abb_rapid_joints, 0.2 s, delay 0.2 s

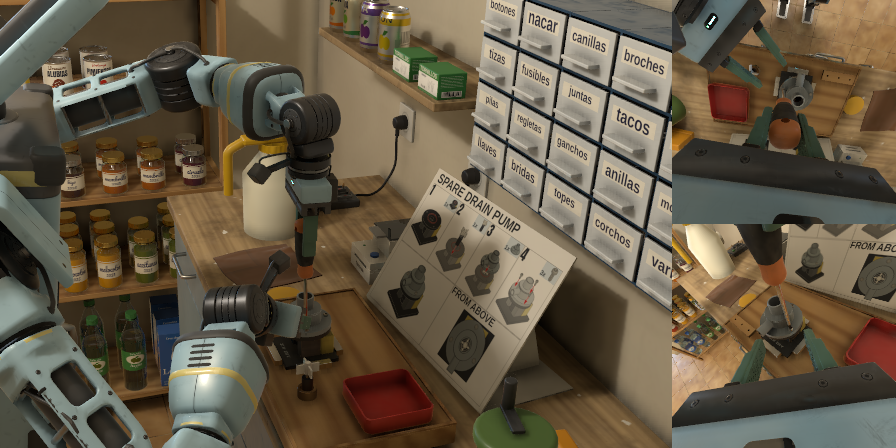R joints 39 43 -46 129 -138 54 16, 426 -76 156, 55 65 -53, 76 -65 0, 55. L joints 115 2 -99 70 -70 89 63, 468 -37 267, -1 1 -100, 6 100 1, 33. Torso joints 518. Base. Camera 79 -1225 877, 32 85 -42, 94 -33 3
T_ROB_R: MoveAbsJ [39.5,42.7,-46.2,128.9,-138.1,54.4,16.3], vmax, fine, tool0;
T_ROB_R: g_MoveTo 54.6;
T_ROB_L: MoveAbsJ [114.9,1.7,-99.4,70.1,-70.0,88.6,63.1], vmax, fine, tool0;
T_ROB_L: g_MoveTo 32.8;
Set_torso [518.1];
Set_base [0.0,0.0,0.0];

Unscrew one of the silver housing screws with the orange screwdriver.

T_ROB_R: MoveAbsJ [39.6,42.7,-46.1,128.9,-138.1,54.4,16.2], vmax, fine, tool0;
T_ROB_L: MoveAbsJ [117.7,0.2,-104.3,69.3,-65.7,85.2,117.7], vmax, fine, tool0;
T_ROB_L: g_MoveTo 0.0;
Set_base [0.0,0.1,0.0];
